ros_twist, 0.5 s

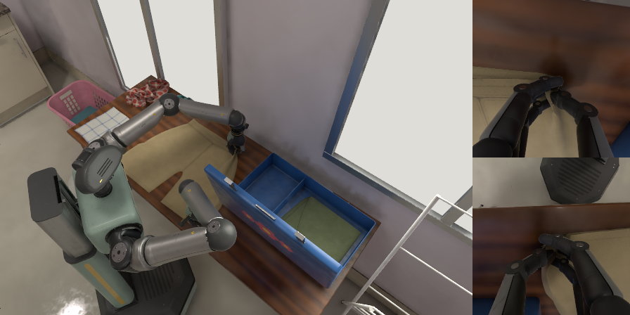R 353 -87 19, -1 2 -100, -46 89 2, 1, tips 0 -5 143, 23 -9 140, 0 14 147, -23 1 145. L 675 211 20, -1 2 -100, 46 -89 -2, 3, tips 0 7 144, 23 9 140, 0 -13 147, -23 -3 146. Base. Camera 217 -802 1452, 25 55 -80, 91 -41 0

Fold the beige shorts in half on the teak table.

right_twist: {linear: {x: -0.008, y: 0.015, z: 0.035}, angular: {x: -0.02, y: 0.00, z: 0.01}}
right_gripper: {position: 0.000}
right_thumb: {thumb_x: 0.000, thumb_y: 0.000, thumb_z: 0.000}
right_index: {index_x: 0.000, index_y: 0.000, index_z: 0.000}
right_middle: {middle_x: 0.000, middle_y: 0.000, middle_z: 0.000}
right_ring: {ring_x: 0.000, ring_y: 0.000, ring_z: 0.000}
left_twist: {linear: {x: -0.004, y: 0.008, z: 0.022}, angular: {x: -0.07, y: -0.04, z: 0.01}}
left_gripper: {position: 0.000}
left_thumb: {thumb_x: 0.000, thumb_y: 0.000, thumb_z: 0.000}
left_index: {index_x: 0.000, index_y: 0.000, index_z: 0.000}
left_middle: {middle_x: 0.000, middle_y: 0.000, middle_z: 0.000}
left_ring: {ring_x: 0.000, ring_y: 0.000, ring_z: 0.000}
cmd_vel: {linear: {x: 0.000, y: 0.000}, angular: {z: 0.000}}
